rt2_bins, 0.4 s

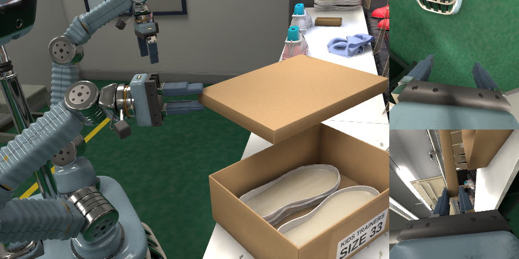R 303 -448 947, 86 -51 0, 0 0 -100, 25. L 424 203 838, 0 0 -100, 0 100 0, 94. Camera 34 -1043 1242, 34 80 -49, 89 -44 -10

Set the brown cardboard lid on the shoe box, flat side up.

0 93 66 117 128 128 128 202 128 128 128 128 128 128 0
